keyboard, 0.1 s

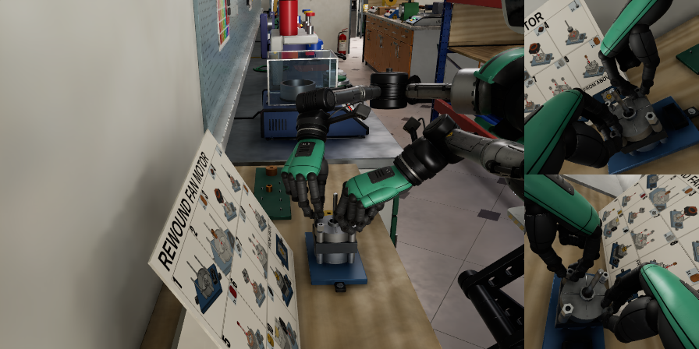R 96 411 792, 15 98 -14, -46 -5 -89, 3, tips 14 38 123, 23 56 125, 5 57 126, -10 40 62, -21 39 56. L 156 412 729, -15 98 14, 99 15 6, 1, tips 16 -39 123, 23 -56 126, 5 -55 124, -10 -40 61, -21 -40 55. Base. Camera 1363, -1 39 92, 100 3 0

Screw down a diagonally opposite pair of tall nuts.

R> i1 e10 l1 x3 thumb 1 1 -1 ring 0 0 -2 L> k2 e10 j1 x1
